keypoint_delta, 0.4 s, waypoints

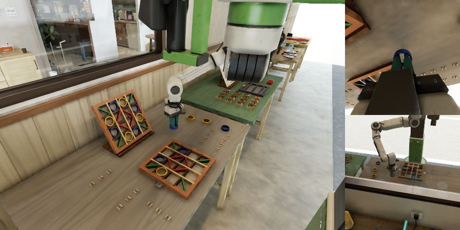R 17 582 875, 0 100 0, 78 0 63, 11. Base. Camera 650, 1 51 86, 100 -2 0

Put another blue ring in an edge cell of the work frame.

R537501407497499497504499503
